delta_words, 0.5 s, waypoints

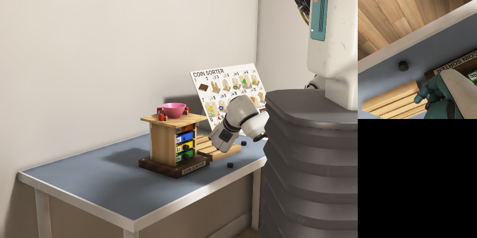R 157 421 1401, 10 22 97, -52 84 -14, 18, tips 15 24 124, 15 69 126, 6 44 74, -10 40 66, -22 39 59. Base. Camera 516, 0 24 97, 100 1 0

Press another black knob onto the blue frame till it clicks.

R right 20 down 10 near 2 tipnear 8 cw 26 tipleft 21 open 1t500500500i500500500m500499500r500500500l500500500 B500500500
